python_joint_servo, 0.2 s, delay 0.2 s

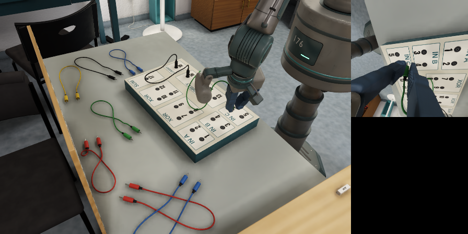R joints -21 57 93 -15 43 134, 546 151 868, -13 -24 -96, 98 -20 -9, 10. Torso joints 298. Base. Camera 942 641 1402, -28 -66 -70, -93 37 3
arm.servo_j([-0.367, 0.994, 1.621, -0.260, 0.758, 2.343])
arm.gripper.move(0.010)
torso.move(0.298)
base.move(0.000, 0.000, 0.000)

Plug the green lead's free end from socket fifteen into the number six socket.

arm.servo_j([-0.461, 1.032, 1.729, -0.696, 0.777, 2.756])
arm.gripper.move(0.000)
